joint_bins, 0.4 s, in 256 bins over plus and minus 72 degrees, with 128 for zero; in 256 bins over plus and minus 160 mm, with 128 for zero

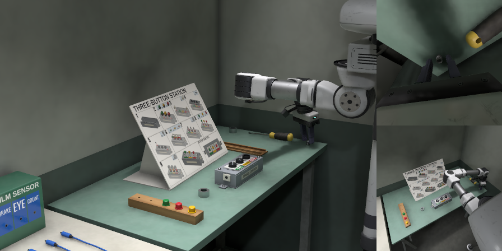R joints -4 90 100 108 90 72 -163, 527 -396 25, -9 -14 -99, 86 -50 -1, 34. Torso joints 629. Camera -208 1552 675, 54 -80 -28, -83 -56 -1

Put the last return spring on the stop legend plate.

128 128 128 128 128 128 128 30 128
